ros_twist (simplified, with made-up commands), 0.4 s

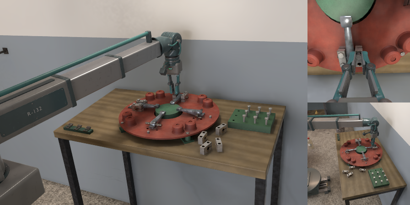R 879 -225 905, 0 0 -100, 0 100 0, 12. Camera -374 -805 1468, 80 44 -41, 44 -89 -9

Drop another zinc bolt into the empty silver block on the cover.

twist: {linear: {x: 0.000, y: 0.000, z: -0.003}, angular: {x: 0.00, y: 0.00, z: 0.00}}
gripper: {position: 0.000}
